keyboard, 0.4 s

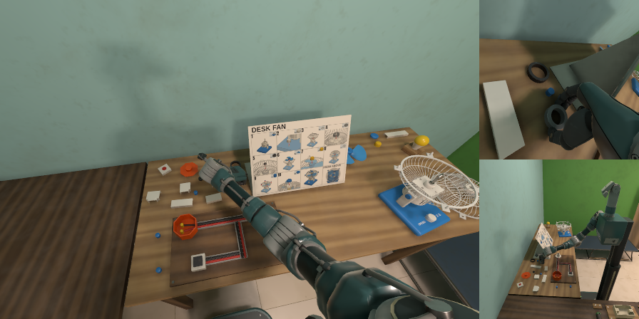R -24 712 481, -1 100 1, 76 0 65, 40, tips 15 22 123, 23 78 125, 6 77 124, -10 40 64, -21 39 57. Base. Camera 726, 0 75 66, 100 0 0

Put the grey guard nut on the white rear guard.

> a1 r1 x17 thumb 1 12 -5 index -1 -11 -3 middle 0 -10 -3 ring 0 0 -3 little 0 1 -2
